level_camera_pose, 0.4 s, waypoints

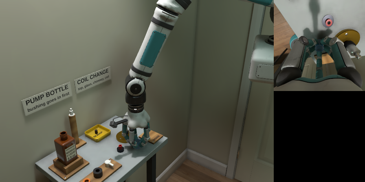R -15 613 823, 0 100 0, 38 0 93, 24, tips 0 -19 147, 18 -6 147, 12 16 147, -12 16 147, -19 -6 147. Camera 641, -1 43 90, 100 3 0
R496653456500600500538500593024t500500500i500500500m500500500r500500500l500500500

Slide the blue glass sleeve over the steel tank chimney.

R494639458500600500520500598008t500508496i487504493m494491494r508490493l513504493
